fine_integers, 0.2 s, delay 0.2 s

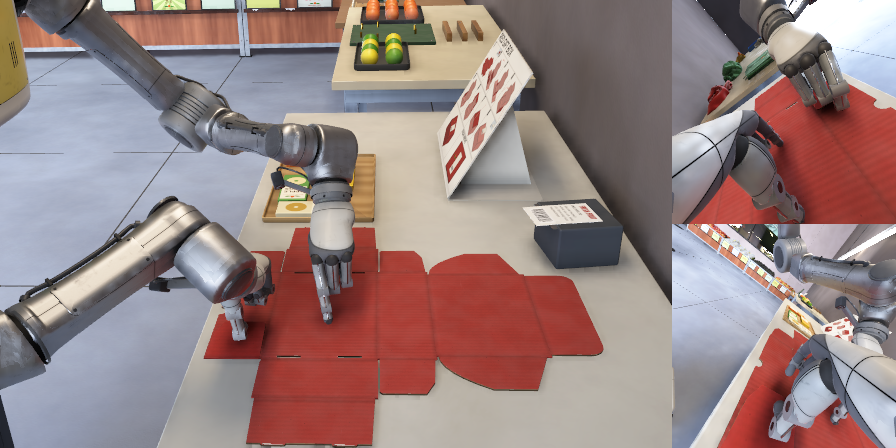R 454 -48 19, 2 24 -97, 9 97 24, 26, tips 15 23 121, 17 81 123, 7 47 81, -11 43 71. L 571 11 17, 1 -1 -100, -9 100 -2, 62, tips 10 4 134, 16 -101 137, 7 -48 70, -11 -45 63. Base. Camera 653 -1010 627, -6 90 -43, 100 5 -3
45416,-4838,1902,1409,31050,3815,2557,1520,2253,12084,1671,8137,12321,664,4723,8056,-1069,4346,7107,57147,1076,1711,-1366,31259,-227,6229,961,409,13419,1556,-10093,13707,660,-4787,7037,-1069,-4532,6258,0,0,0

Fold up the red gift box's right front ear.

45516,-7992,5737,1301,31337,2030,3119,1396,1654,12372,1595,8068,12386,666,4728,8059,-1101,4387,7089,57037,1294,117,-1372,31382,-268,4729,961,-783,13506,1677,-9340,13742,660,-4833,6933,-1067,-4620,6152,2,3,0
